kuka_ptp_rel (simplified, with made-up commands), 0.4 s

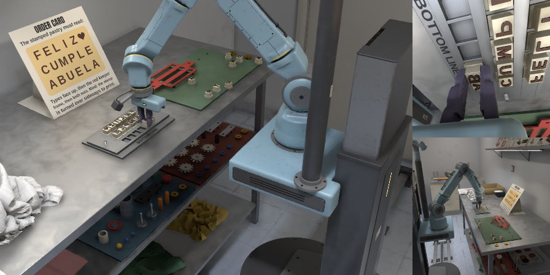R joints -20 35 11 111 -21 41 116, 481 224 889, 0 1 -100, 100 1 0, 17. Torso joints 502. Base. Camera -457 1304 1739, 46 -70 -55, -84 -54 -1

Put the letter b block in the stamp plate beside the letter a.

PTP_REL {A1 -0.10, A2 0.27, A3 -0.12, A4 0.10, A5 0.07, A6 -0.45, A7 0.18}
GRIP(10.0)
